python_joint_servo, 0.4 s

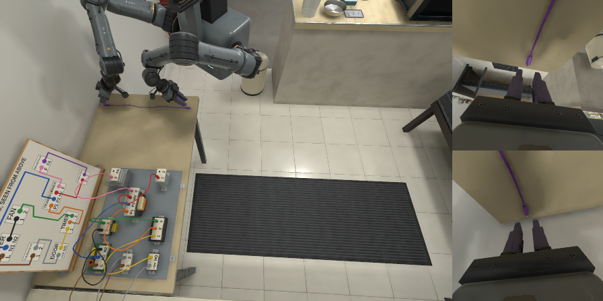R joints 128 29 -136 111 -77 -6 -143, 531 -322 62, 34 -47 -81, 81 59 0, 23. L joints 129 -12 -118 107 -67 58 -38, 276 22 61, -35 45 -82, -79 -61 0, 23. Torso joints 287. Base. Camera 703 669 986, -33 -28 -90, -63 77 -1
right.servo_j([2.231, 0.501, -2.381, 1.936, -1.335, -0.113, -2.503])
right.gripper.move(0.023)
left.servo_j([2.255, -0.211, -2.064, 1.864, -1.178, 1.007, -0.672])
left.gripper.move(0.023)
torso.move(0.287)
base.move(0.000, 0.000, 0.000)

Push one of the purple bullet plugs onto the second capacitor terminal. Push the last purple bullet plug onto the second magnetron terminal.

right.servo_j([2.200, 0.501, -2.392, 1.923, -1.320, -0.139, -2.498])
left.servo_j([2.226, -0.213, -2.073, 1.875, -1.166, 0.971, -0.657])
